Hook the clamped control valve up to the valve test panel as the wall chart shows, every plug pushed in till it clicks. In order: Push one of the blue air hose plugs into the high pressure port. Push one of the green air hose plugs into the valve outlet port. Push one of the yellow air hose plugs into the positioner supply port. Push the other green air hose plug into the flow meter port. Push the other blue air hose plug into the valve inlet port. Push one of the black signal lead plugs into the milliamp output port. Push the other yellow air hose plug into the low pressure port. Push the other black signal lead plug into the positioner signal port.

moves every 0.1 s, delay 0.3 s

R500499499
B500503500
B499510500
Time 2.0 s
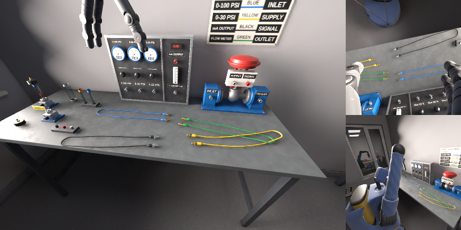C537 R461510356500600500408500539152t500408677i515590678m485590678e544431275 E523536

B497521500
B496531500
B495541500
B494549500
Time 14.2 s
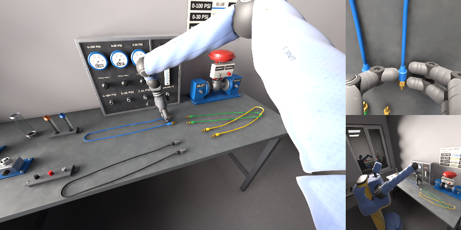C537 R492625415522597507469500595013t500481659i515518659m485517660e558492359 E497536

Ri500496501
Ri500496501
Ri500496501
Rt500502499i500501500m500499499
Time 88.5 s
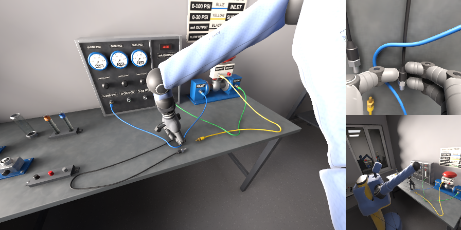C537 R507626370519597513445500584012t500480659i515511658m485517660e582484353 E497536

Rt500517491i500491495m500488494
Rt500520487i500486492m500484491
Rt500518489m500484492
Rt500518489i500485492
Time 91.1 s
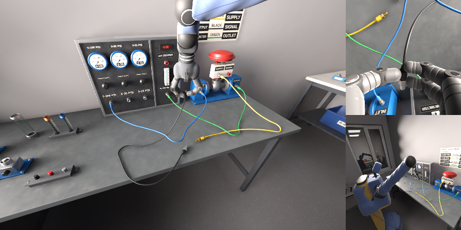C537 R517571396504598520401502510006t500485659i515510660m485516661e606458326 E497536

R479473539501483500500
R480481543501484500500e467501511
R481488544501486500500e465503513
R484493538501489500500
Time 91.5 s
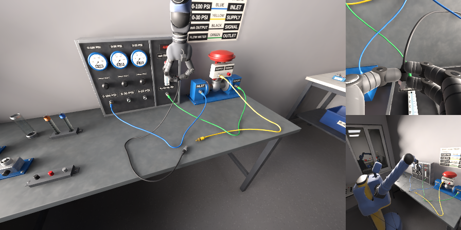C537 R507555412498598519402502481006t500485659i515510660m485516661e593454327 E497536

R489497528502493500500
R495499514502496500500
hold
Rt500519488i500484491m500483490
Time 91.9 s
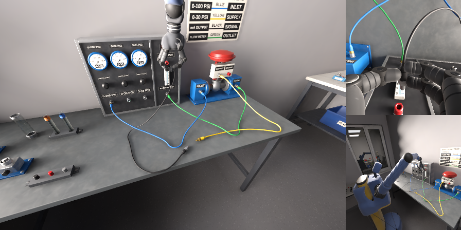C537 R500551428495598518407502464006t500485659i515510660m485516661e582455331 E497536

Rt500516491i500487493m500485492
Rt500516490
hold
hold
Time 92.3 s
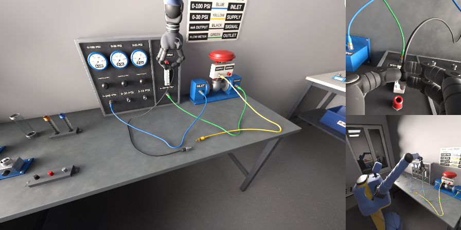C537 R499551432494598519408502460006t500485659i515510660m485516661e580456332 E497536

hold
hold
R498498500500501500500
R497498502499502500500
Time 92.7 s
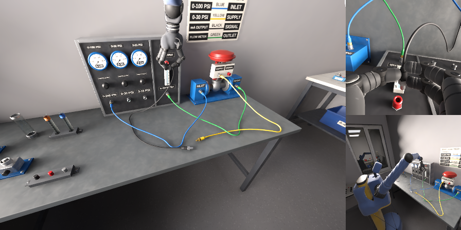C537 R499551432494598519408502460006t500485659i515510661m485516662e580456332 E497536

R497498504499503500500
R497498504500503500500
R497498504500503501500
R497497504500503501500
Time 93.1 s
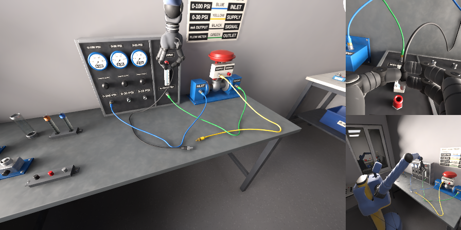C537 R499551433494598519407502462006t500485659i515510661m485516662e578456333 E497536

R498498504500503500500
R497498504500503500500
R497498505500503501500
R497497505500503501500
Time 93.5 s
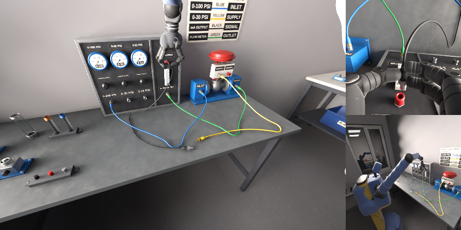C537 R498550435494598519406501466006t500485659i515510661m485516662e577457334 E497536

R498498504500503500500
R497498504
R497498504500500500500
R497499504
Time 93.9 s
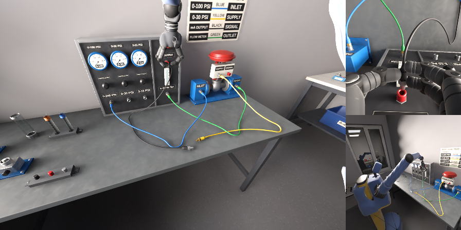C537 R497550438494598519404500471006t500485659i515510661m485516662e575458335 E497536

R497498504
R497498504
R497498504
R497498505t500518488i500485490m500483490
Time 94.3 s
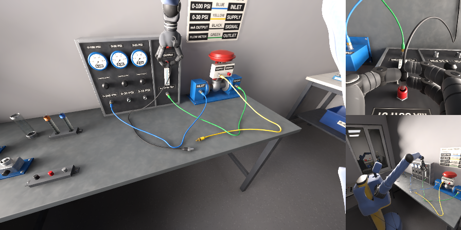C537 R497550440494598518404499471006t500485659i515510661m485516662e573459336 E497536

R497498506t500520486i500483489m500482489
R497498505t500522485i500481488m500480488
R497498506
R496499507
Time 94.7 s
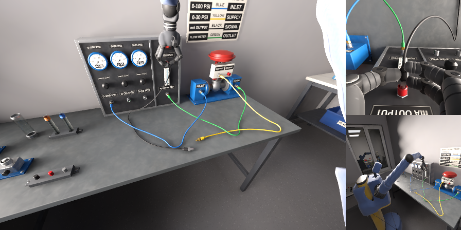C537 R496550442494598518404499472006t500485659i515510661m485516662e570460337 E497536

R496499507
R496499506
R496499507
R499499500
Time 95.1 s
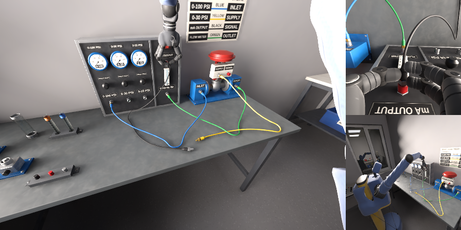C537 R495550444494598518404500472006t500485659i515510661m485516662e568461339 E497536

hold
hold
hold
hold
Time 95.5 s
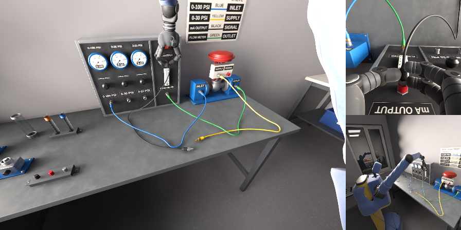C537 R495550444494598519404500471006t500485659i515510661m485516661e569461339 E497536

R498499500
Rt500521486i500483489m500481489
R498499499t500512491i500491493m500488492
R499499498t500498498i500505498m500500497
Rt500490501i500513499m500507498
Rt500489501i500514500m500508499
Rt500490501m500508501
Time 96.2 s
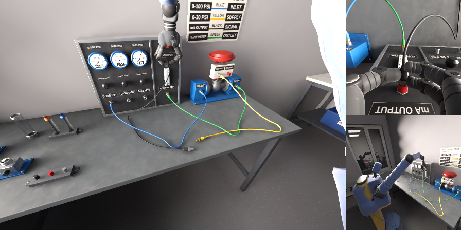C537 R495550444494598519404500471007t500484658i515511660m485516661e570461338 E497536

Rt500497500i500504501m500503501
Rt500500499
Ri500499500
R499498498t500501500
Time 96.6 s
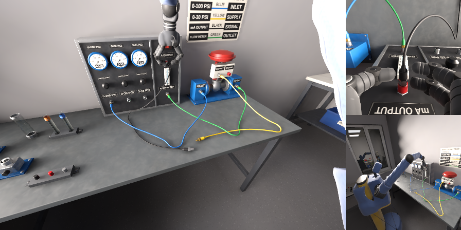C537 R496550443494598519404500471027t500474659i515524660m485523660e570460338 E497536

Rt500501500
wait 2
R503487487
R507477473500499500500
R512476459500496500500
R515485450500493500500e538485478
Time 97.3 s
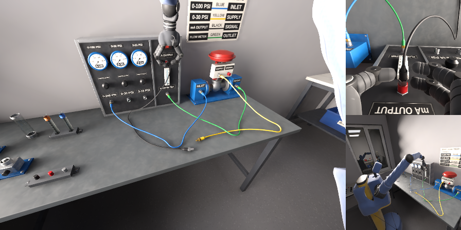C537 R496549443494598519404500471026t500475659i515523660m485523660e571459336 E497536

R518496448499489500500e544489478
R519506449499486500500e546495480
R519514455499484500500e545501485
R519519461499482500500e542506488
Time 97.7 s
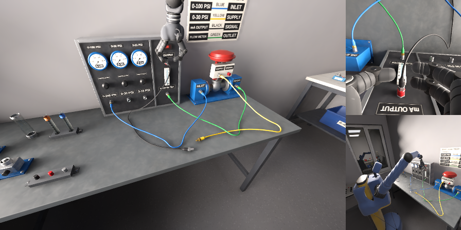C537 R501542426493598519406500465026t500475659i515523660m485523660e588452326 E497536

R518522469499480500500e538509492
R517523474499480500500
R517523477499480500500
R516524478500481500500
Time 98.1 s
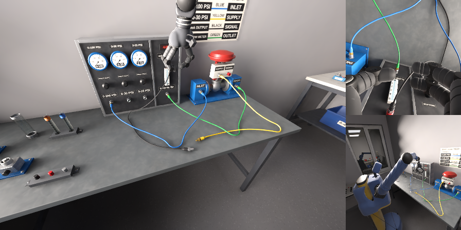C537 R510548408488598517418500443026t500475659i515523660m485523660e606453320 E497536

R517523478500481500500
R517523478500480501500e527511494
R517523478500480501500e526512494
R516523478500481500500e529521500
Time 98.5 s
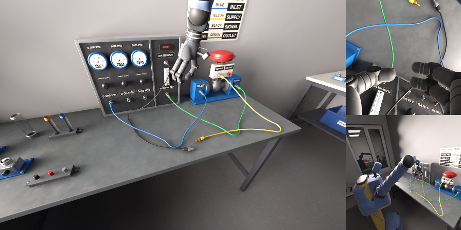C537 R517559398484598513438500422026t500475659i515523660m485523660e619457317 E497536

R516523479500481500500e531528504
R517523480500481500500
R517523479499481500500
R516523478499481500500e525522500
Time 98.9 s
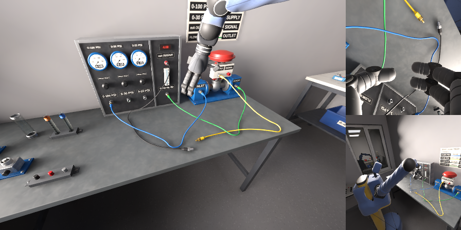C537 R525569390481598508463500407026t500475659i515523660m485523660e631465316 E497536

R516523478500481500500e527529503
R516524479500481500500
R516525480500480500500
R514528481500480500500e518524503
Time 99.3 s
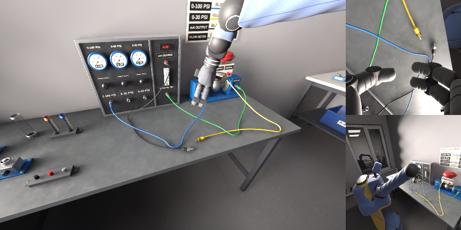C537 R532580381479598502490500400026t500475659i515523660m485523660e641474316 E497536

R512533483500481500500e518533509
R510537487499482500500e512529511
R506536492499485500500e503519511
R501530496500489500500
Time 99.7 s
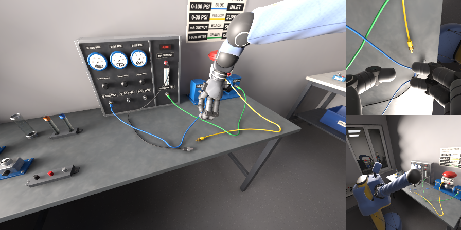C537 R539592373478598496520501402026t500475659i515523660m485523660e649484317 E497536

R499517497
hold
R499498499500500500500
hold
